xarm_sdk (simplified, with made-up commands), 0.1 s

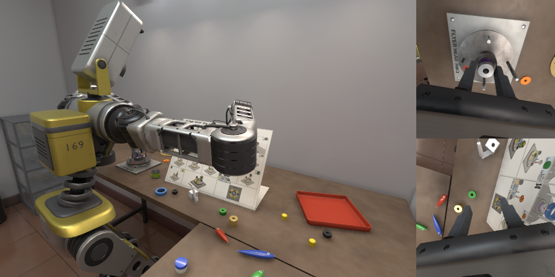R 298 -357 147, -10 14 -98, 83 56 0, 54. L 301 195 80, 0 0 -100, 100 -7 0, 34. Base. Camera -273 -723 453, 75 60 -28, 63 -78 1
right.set_servo_cartesian([297.5, -356.8, 146.9, -179.8, -10.0, 124.1])
right.set_gripper_position(419)
left.set_servo_cartesian([300.8, 195.0, 80.2, 179.7, 0.1, 86.0])
left.set_gripper_position(265)
base.move(0.0, 0.0, 0.0)

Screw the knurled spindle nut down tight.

right.set_servo_cartesian([297.6, -356.8, 146.7, -179.7, -9.9, 124.0])
left.set_servo_cartesian([300.6, 194.9, 80.0, 179.8, 0.1, 88.7])
